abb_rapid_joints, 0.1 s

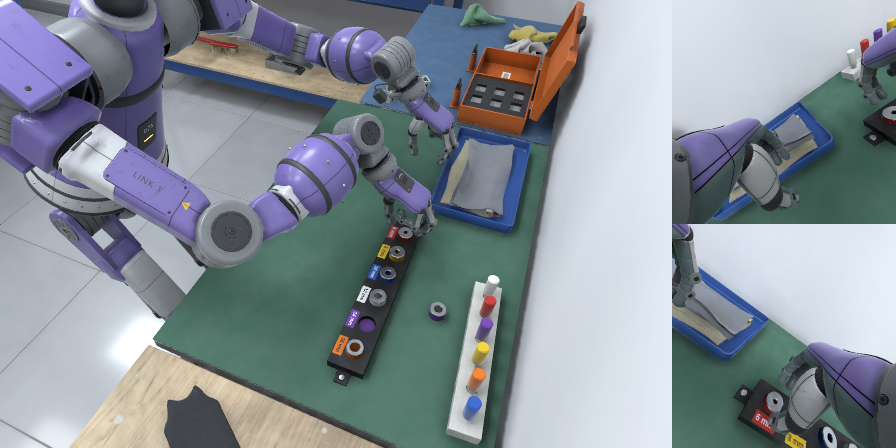R joints 78 0 -72 82 15 -88 71, 525 122 55, 0 0 -100, 100 1 0, 41, tips 15 19 124, 24 75 126, 6 75 125, -10 40 66. L joints 40 51 -13 110 40 -73 25, 511 320 83, 0 0 -100, -100 -1 0, 42, tips 15 -19 124, 23 -76 126, 6 -75 125, -10 -40 66. Torso joints 437. Base. Camera 648 -516 731, -27 63 -73, 92 40 0
T_ROB_R: MoveAbsJ [78.5,-0.5,-72.3,82.4,15.3,-87.8,70.6], vmax, fine, tool0;
T_ROB_R: g_MoveTo 41.1;
T_ROB_R: Set_thumb [14.6,19.0,124.2];
T_ROB_R: Set_index [23.8,75.3,125.5];
T_ROB_R: Set_middle [6.1,75.0,125.5];
T_ROB_R: Set_ring [-10.1,40.5,66.0];
T_ROB_L: MoveAbsJ [39.6,50.9,-12.7,110.4,39.7,-72.6,25.4], vmax, fine, tool0;
T_ROB_L: g_MoveTo 41.7;
T_ROB_L: Set_thumb [14.6,-18.8,124.3];
T_ROB_L: Set_index [23.3,-75.6,125.5];
T_ROB_L: Set_middle [6.1,-75.4,125.3];
T_ROB_L: Set_ring [-9.8,-40.3,66.2];
Set_torso [436.7];
Set_base [0.0,0.0,0.0];

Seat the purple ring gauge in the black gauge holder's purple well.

T_ROB_R: MoveAbsJ [79.4,0.5,-72.6,82.7,16.5,-87.4,70.6], vmax, fine, tool0;
T_ROB_R: g_MoveTo 41.4;
T_ROB_R: Set_thumb [14.8,19.2,124.2];
T_ROB_R: Set_index [23.8,74.5,125.5];
T_ROB_R: Set_middle [6.1,74.2,125.4];
T_ROB_R: Set_ring [-10.1,40.0,65.4];
T_ROB_L: MoveAbsJ [39.7,50.9,-12.7,110.4,39.8,-72.7,25.4], vmax, fine, tool0;
T_ROB_L: g_MoveTo 41.4;
T_ROB_L: Set_thumb [14.7,-18.2,124.3];
T_ROB_L: Set_middle [6.1,-75.5,125.3];
T_ROB_L: Set_ring [-9.8,-40.3,66.3];
Set_base [0.0,0.2,0.0];
